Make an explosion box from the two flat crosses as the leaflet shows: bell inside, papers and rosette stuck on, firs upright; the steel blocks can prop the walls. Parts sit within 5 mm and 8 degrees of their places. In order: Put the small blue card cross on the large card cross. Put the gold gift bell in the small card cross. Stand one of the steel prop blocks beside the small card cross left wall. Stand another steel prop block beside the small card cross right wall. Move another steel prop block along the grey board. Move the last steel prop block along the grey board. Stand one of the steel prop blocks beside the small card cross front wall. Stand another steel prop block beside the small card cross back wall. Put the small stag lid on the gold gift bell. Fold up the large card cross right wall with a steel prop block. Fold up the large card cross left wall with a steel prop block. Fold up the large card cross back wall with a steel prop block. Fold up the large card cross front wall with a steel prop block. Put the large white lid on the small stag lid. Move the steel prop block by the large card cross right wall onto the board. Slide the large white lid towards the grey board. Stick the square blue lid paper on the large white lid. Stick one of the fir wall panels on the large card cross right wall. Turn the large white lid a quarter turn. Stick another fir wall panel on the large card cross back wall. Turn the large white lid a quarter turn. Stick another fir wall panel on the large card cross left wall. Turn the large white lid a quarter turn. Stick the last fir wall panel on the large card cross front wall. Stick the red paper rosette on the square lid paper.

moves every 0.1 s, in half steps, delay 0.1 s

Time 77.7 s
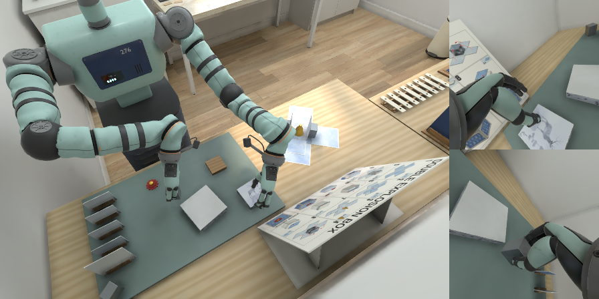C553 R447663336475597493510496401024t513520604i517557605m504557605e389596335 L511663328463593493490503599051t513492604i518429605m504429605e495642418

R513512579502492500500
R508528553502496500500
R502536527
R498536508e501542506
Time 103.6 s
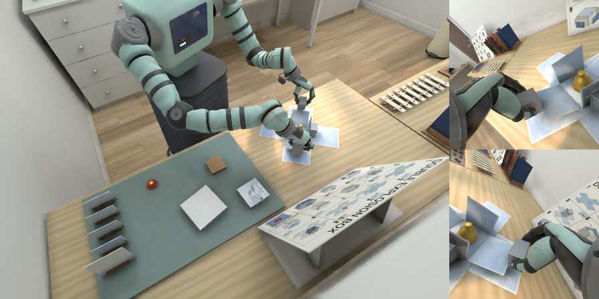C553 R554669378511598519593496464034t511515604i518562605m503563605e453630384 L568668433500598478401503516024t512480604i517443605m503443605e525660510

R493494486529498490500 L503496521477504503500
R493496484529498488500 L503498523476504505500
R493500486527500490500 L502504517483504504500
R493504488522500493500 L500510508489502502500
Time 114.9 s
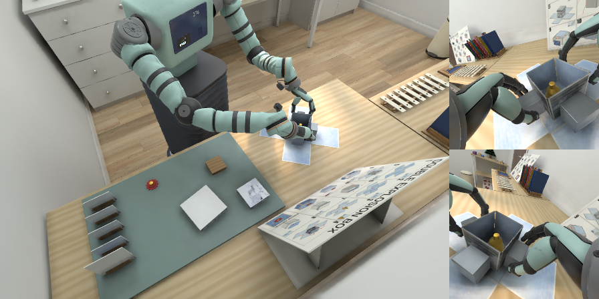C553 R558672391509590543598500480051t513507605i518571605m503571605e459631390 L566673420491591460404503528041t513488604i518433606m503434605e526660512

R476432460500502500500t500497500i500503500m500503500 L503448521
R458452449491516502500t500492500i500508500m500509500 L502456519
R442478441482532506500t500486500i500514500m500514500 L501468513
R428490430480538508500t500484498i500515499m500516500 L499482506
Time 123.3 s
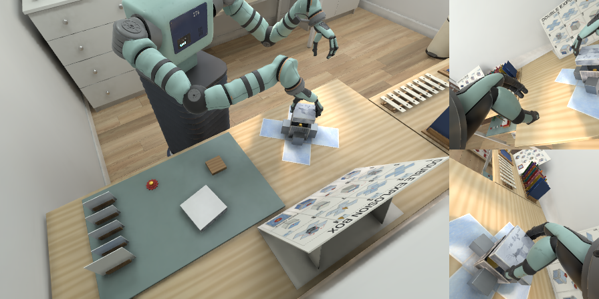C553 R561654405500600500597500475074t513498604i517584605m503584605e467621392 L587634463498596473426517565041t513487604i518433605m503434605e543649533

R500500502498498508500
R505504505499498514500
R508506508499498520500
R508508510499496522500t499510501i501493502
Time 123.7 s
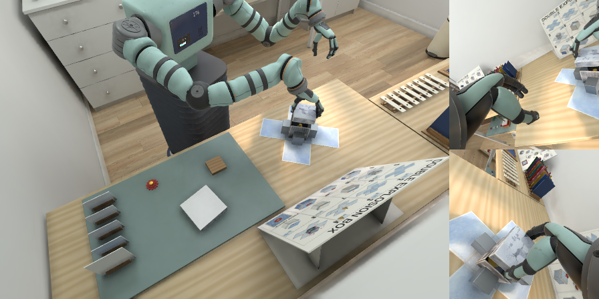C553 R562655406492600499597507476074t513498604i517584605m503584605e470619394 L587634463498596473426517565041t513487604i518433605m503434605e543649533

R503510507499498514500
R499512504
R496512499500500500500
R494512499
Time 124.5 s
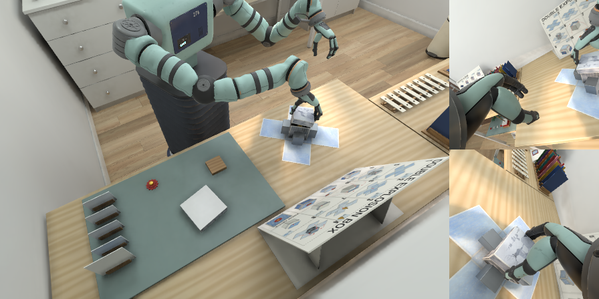C553 R562660407483599498596516478074t513497604i518583605m503584605e474618399 L587634463498596473426517565041t513487604i518433605m503434605e543649533

R488500499497500493500
R490502500495500487500e480512481
R490502500496500483500
R490504498497500485500
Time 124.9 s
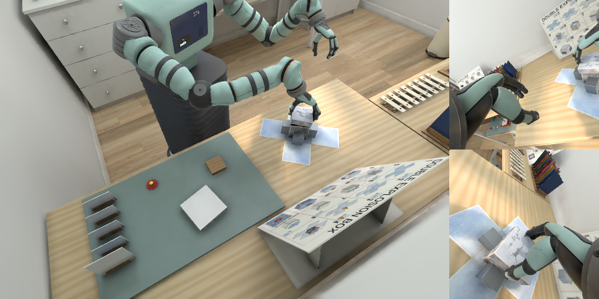C553 R561661407490599496597508477074t514498604i518584605m503584605e471620396 L587634463498596473426517565041t513487604i518433605m503434605e543649533

R495502497500500492500
R499498494
R500498492t498509501
R498496491
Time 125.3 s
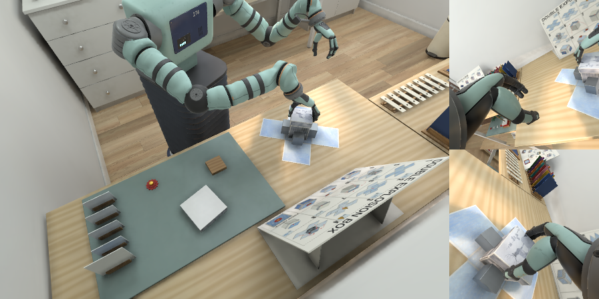C553 R561661406496600495597503477074t514498604i518584605m503584605e468622393 L587634463498596473426517565041t513487604i518433605m503434605e543649533

R496498493507500497500
R495500495515500495500
R495502495517500496500
R495504495515500495500
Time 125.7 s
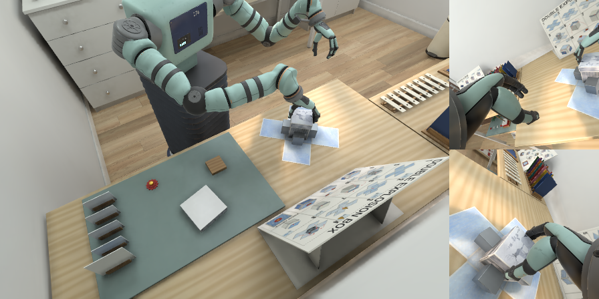C553 R561662405498600502597503477074t513497604i518584605m503584605e467623392 L587634463498596473426517565041t513487604i518433605m503434605e543649533

R496508499
R497512503
R497514503
R497514503
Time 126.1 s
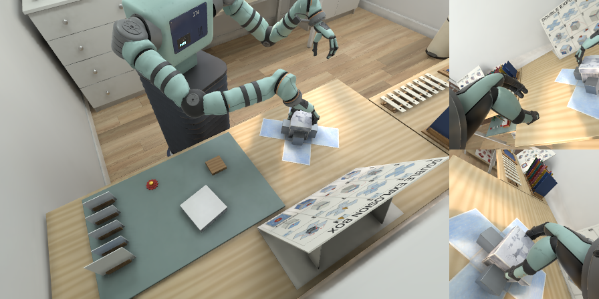C553 R561665405499600508597502477074t512497604i518584605m503584605e465625392 L587634463498596473426517565041t513487604i518433605m503434605e543649533

hold
R496500499
hold
hold
R496500499502500500500t500505501i500497501m500498501
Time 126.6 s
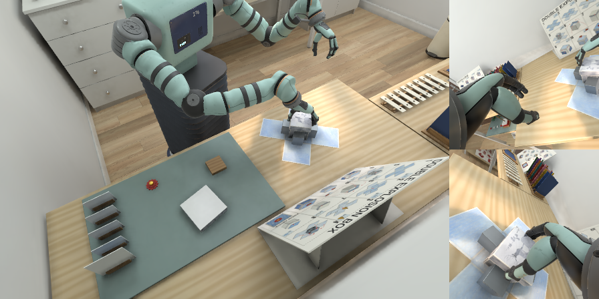C553 R561666406500600508597502477074t512497604i518584605m503584605e465626393 L587634463498596473426517565041t513487604i518433605m503434605e543649533

Rt500501500i500499500m500499500
Rt500499500i500501500m500501500
Rt500499500i500501500m500502500
Rt500498500i500502500m500502500
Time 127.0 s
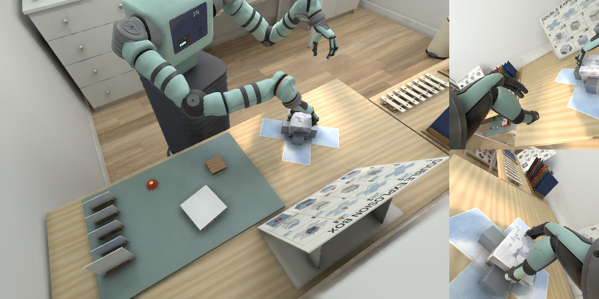C553 R561666406500600508597502477078t512495604i518586605m503585605e465626393 L587634463498596473426517565041t513487604i518433605m503434605e543649533

Rt500498500i500501500m500503500
Rt500494499i500502500m500504500
Rm500503500
Rt500497499
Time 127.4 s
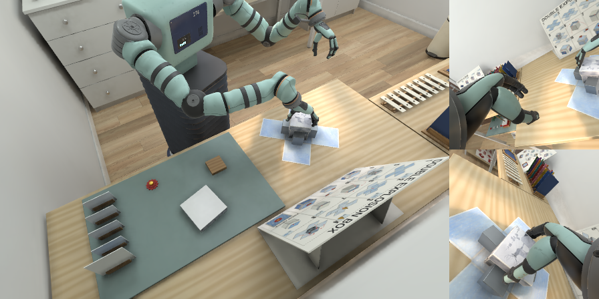C553 R561667405499600508597503477081t512491604i518590604m503589605e465626393 L587634463498596473426517565041t513487604i518433605m503434605e543649533

Ri499500500
hold
hold
Rt501500500
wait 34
R499486498 L486496480500494502500t500503500i500498500m500497500e497504479
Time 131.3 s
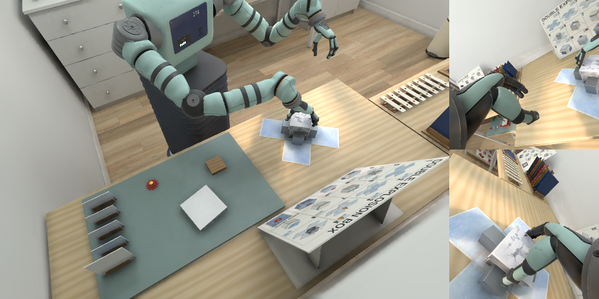C553 R561667405499600508597503477081t513489603i518590604m503590605e465626393 L587634463498596473426517565041t513487604i518433605m503434605e543649533

R499472498 L473496457499486506500e497504460
R497452495 L459496429498476510500t500502500m500498500e498502438
R496434493t500508501i500497501m500497500 L446498405495468513500e493504416
R492418480505500497500t500514501i500491501m500491500 L438498395492462517500e482504401
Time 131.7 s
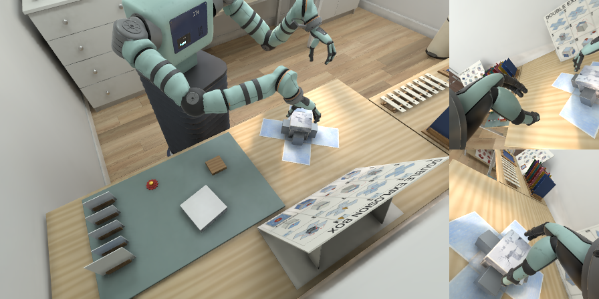C553 R561659405499600508597503477081t513490603i517590604m503590605e465623391 L580634451496596471417513554046t513490604i518432605m503431605e543649525

R487416460513502495500t500510501i500488501m500488500 L438504395492462517500
R477440431532504487500t499508500i500488500m500488500 L446530407491468512500
R469478411544504479500t500506500i500499500m500499500 L454558426492476508500
R474530426533504483500t500519500i500492501m500496500 L471584456497488505500
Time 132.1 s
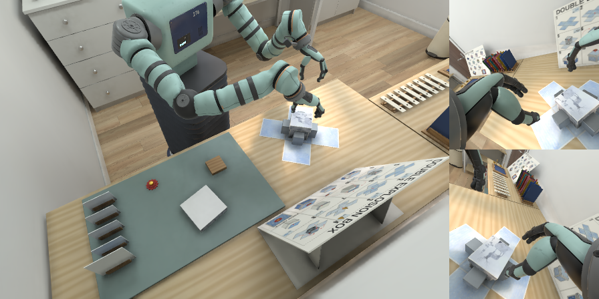C553 R558645394507597525597499476062t513502604i517576605m503577605e461619385 L568639430494593464405505530046t513490604i518431605m503431605e536651505

R484568455514504493500t500503500i500499500m500499500 L489596487e490524545
R493566484504502499500t500511500i500491500m500494500 L501578504498500500500e499516547
R500544500t500493500i500500499m500497500 L504548507
R499520504 L501522506
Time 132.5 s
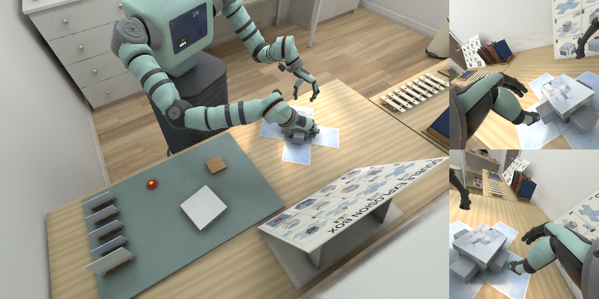C553 R555657385513593535596497474048t513512604i517572606m503575605e454627383 L566657426494593463404504526046t513490604i518431605m503431605e532656510

hold
Rt500496500
hold
hold
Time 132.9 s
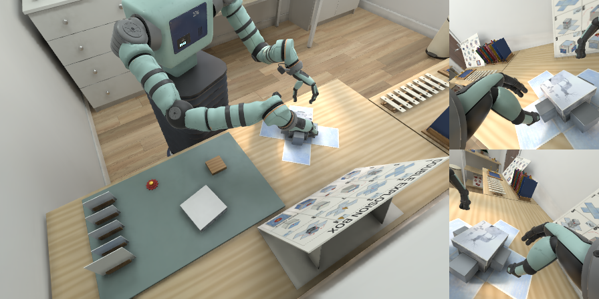C553 R555659385513593535596497474055t513506605i517573605m503574605e454628383 L566659426494593463404504527046t513490604i518431605m503431605e532657512

hold
hold
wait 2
R500496502
L500496502
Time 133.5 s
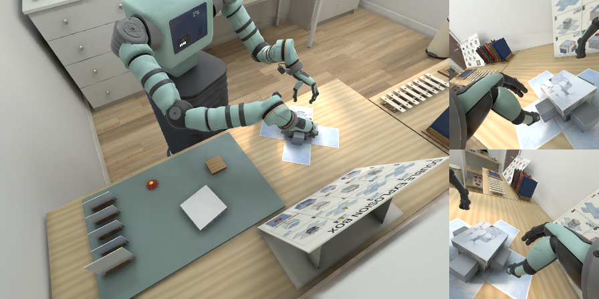C553 R555659386513593535596497474056t513505605i517573605m503574605e454628383 L566659426494593463404504527046t513490604i518431605m503431605e532657512

hold
hold
R500512508500498498500 L497514495
R502530517500496498500 L494532488
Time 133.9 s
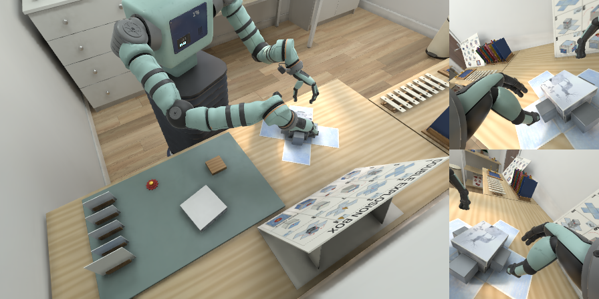C553 R556659386513593535596497474056t513505605i517573605m503574605e454628384 L566659426494593463404504527046t513490604i518431605m503431605e532657512

R507546522500496500500 L495544485500498500500
R509554525500496500500 L494552482500498502500
R505548524 L494548482
R502538517 L495538485
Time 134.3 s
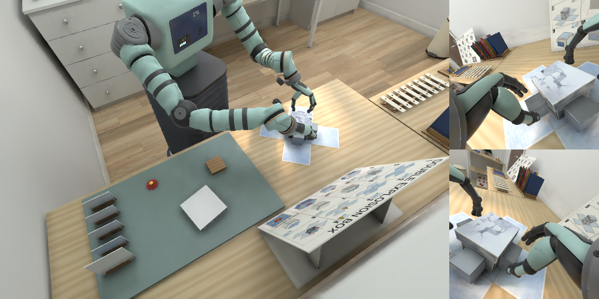C553 R557670390512593536597496477056t513505605i517573605m503574605e456632388 L565670422493593463403503526046t513490604i518431605m503431605e530658513

R501526513 L496526489
R500518510 L497516493
R498508508 L499506498
hold
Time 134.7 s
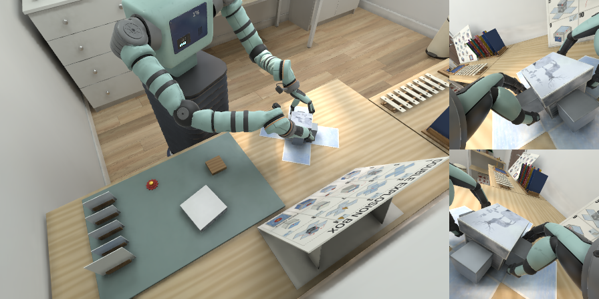C553 R558676393512593536597496477056t513505605i517573605m503574605e457634391 L565676420493593463403503526046t513490604i518431605m503431605e529658512

L498498501
Le508494502
hold
hold
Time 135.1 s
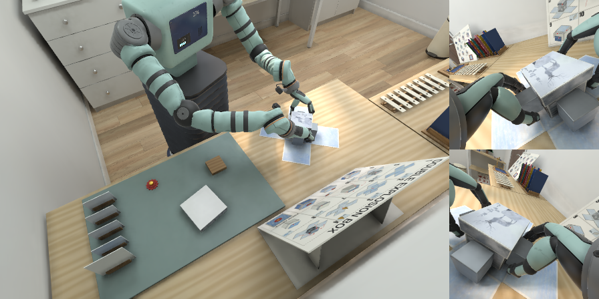C553 R558676393512593536597496477056t513505605i517573605m503574605e457635391 L565676420493593463403503526046t513490604i518431605m503431605e530658513

Rt500502500i500496500m500497500 Lt500497500i500503500m500503500
Rt500508500i500491500m500492500 Lt500491500i500508500m500508500
Rt500512500i500487500m500488500 Lt500488500i500512500m500512500
Rt500511500i500489500m500488500 Lt500488500i500512500m500512500
Rt500509500i500495500m500495500 Lt500497499i500503499m500501499
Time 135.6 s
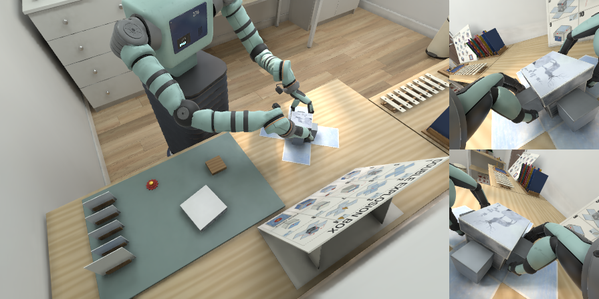C553 R558676393512593536597496477043t513511605i517566605m503567605e457634391 L565676420493593463403503526032t513483605i518438606m503438605e530658513

Rt500502500i500498500m500499500 Lt501491497i500506498m500502498
R498496501t501513497i500492498m500497498 Lt502480493i500512495m500505497
Rt502523494i500485497m501493498 Lt502476492i499516495m500508498
Rt502527492i500483495m501491497
Rt502527492i499481495m501490497 Lt502477492i499517495m501509497
Rt502527492i499481495m500489497
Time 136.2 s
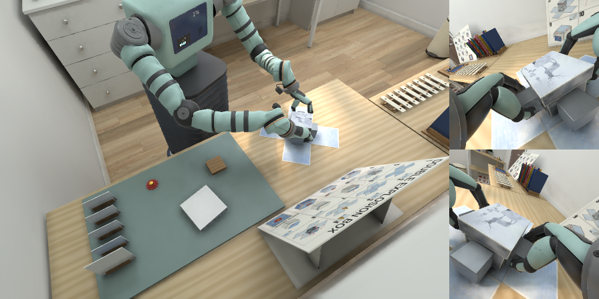C553 R558676393512593536597496477034t513515604i517562605m504562605e457634391 L565677420493593463403503526024t512478604i517442605m504441605e530658513

R498496501 Lm501509497
Lt503476492
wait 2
R497494503 L499494504
R499492504 L499490506
R498490500 L500488510
R496486493 L502486517
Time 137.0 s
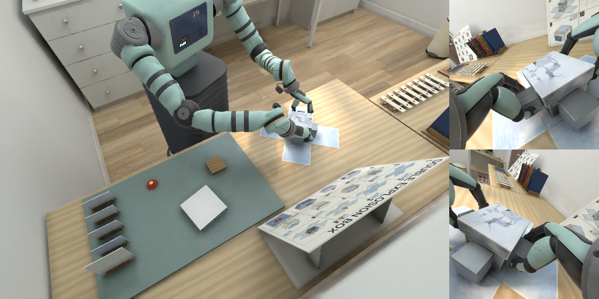C553 R558676393512593536597496477034t513515605i517562605m503562605e457634391 L565676420493593463403503526024t513478604i517442605m504441605e530658513

R489480477 L505482532
R485478458500502500500 L509476549500498500500
R481480440500506500500 L514480565500494500500
R479484430500510500500 L516488572500490500500
